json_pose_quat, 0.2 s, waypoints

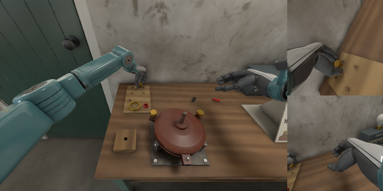R 553 -284 170, 44 63 -64, 82 -58 0, 34, tips 15 22 124, 24 72 126, 7 71 125. L 737 17 34, 0 0 -100, -87 50 0, 34, tips 15 -22 124, 23 -72 126, 6 -71 126. Base. Head 0 43. Camera 230 0 415, 73 0 -68, 0 -100 0
{"right": {"position": [0.553, -0.284, 0.170], "rotation": [0.195, -0.804, -0.417, -0.376], "gripper": 0.034, "thumb": [0.015, 0.022, 0.124], "index": [0.024, 0.072, 0.126], "middle": [0.007, 0.071, 0.125]}, "left": {"position": [0.737, 0.017, 0.034], "rotation": [0.002, 0.500, -0.866, 0.001], "gripper": 0.034, "thumb": [0.015, -0.022, 0.124], "index": [0.023, -0.072, 0.126], "middle": [0.006, -0.071, 0.126]}, "base": [0.000, 0.000, 0.000], "head": [-0.002, 0.750]}

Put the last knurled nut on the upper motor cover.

{"right": {"thumb": [0.015, 0.022, 0.125]}, "left": {"gripper": 0.023, "thumb": [0.015, -0.028, 0.124], "index": [0.023, -0.065, 0.126], "middle": [0.006, -0.066, 0.126]}, "head": [-0.003, 0.748]}
